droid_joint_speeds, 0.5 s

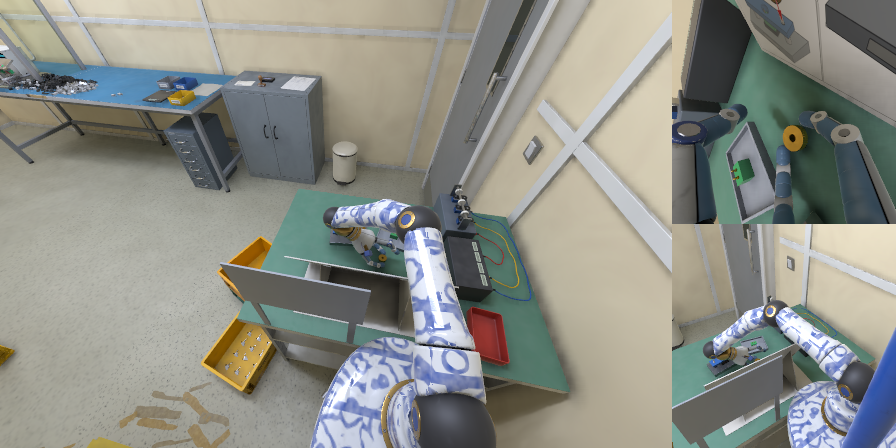R joints -5 75 43 75 -76 99 -20, 534 88 25, -3 -76 -64, 3 64 -77, 60, tips 0 -54 147, 27 13 151, -26 14 150. Torso joints 594. Base. Head 11 49. Camera 16 167 766, 65 13 -75, 20 -98 0

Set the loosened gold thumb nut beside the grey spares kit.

[0.02, -0.30, 0.00, 0.11, 0.18, 0.03, 0.08, 0.62, 0.000, 0.029, 0.000, 0.009, -0.003, -0.009, -0.010, -0.009, -0.007, 0.001, 0.000, 0.000, 0.000, 0.00, 0.00]
